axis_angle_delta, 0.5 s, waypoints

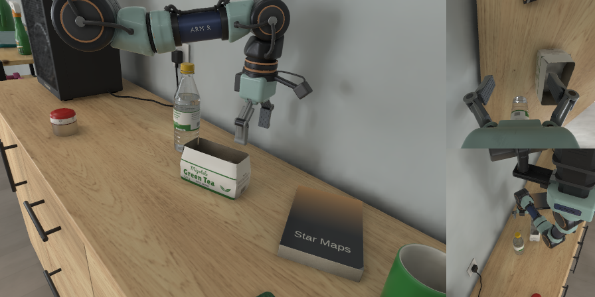R 324 -233 99, 0 0 -100, -96 -28 0, 96. Base. Camera -144 -631 380, 61 64 -46, 74 -67 7

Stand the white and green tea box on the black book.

position: -8.3 1.7 -1.4
base: 0.0 0.0 0.0
